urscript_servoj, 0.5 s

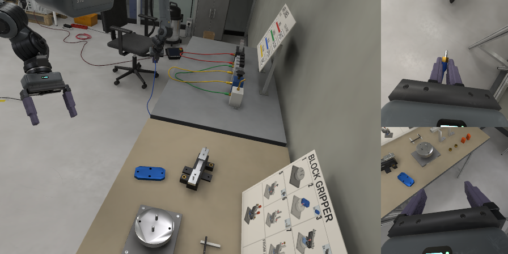R joints 9 113 -39 133 -25 -39 -57, 414 -508 1081, 64 -31 -70, -26 -95 18, 94. L joints 25 82 -101 98 -41 -34 58, 27 594 758, -34 38 -86, 75 67 0, 15. Torso joints 507. Base. Camera 980 -875 1556, -30 73 -62, 88 46 13
servoj([0.1612, 1.9707, -0.6883, 2.3232, -0.4411, -0.6772, -0.9906]) # right
rq_move(0) # right
servoj([0.4370, 1.4361, -1.7636, 1.7149, -0.7213, -0.5864, 1.0198]) # left
rq_move(213) # left
set_torso([0.507])
set_base([0.000, 0.000, 0.0000])

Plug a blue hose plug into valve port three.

servoj([0.1619, 1.9718, -0.6866, 2.3238, -0.4441, -0.6765, -0.9881]) # right
servoj([0.4154, 1.7636, -1.7938, 2.0436, -0.3300, -0.7842, 0.2467]) # left
rq_move(255) # left
